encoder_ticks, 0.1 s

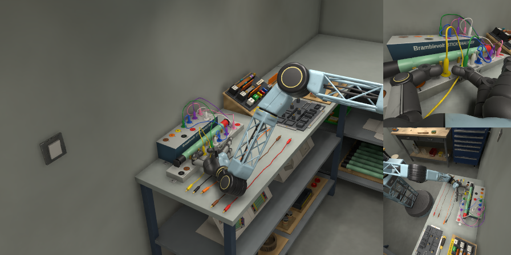R joints 8 83 37 88 29 -98 54, 920 46 46, 80 -60 -4, -60 -80 0, 18, tips 0 -22 158, 30 124 157, 0 20 160, -30 121 160. Torso joints 605. Base. Camera 140 1331 1099, 46 -71 -52, -86 -51 -7
2139,2998,2464,3046,2374,931,2661,18,0,-22,158,30,124,157,0,20,160,-30,121,160,605,0,0,2048

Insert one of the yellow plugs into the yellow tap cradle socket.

2162,2971,2485,3075,2393,977,2643,19,0,-22,158,30,125,156,0,21,161,-30,125,157,605,0,0,2048
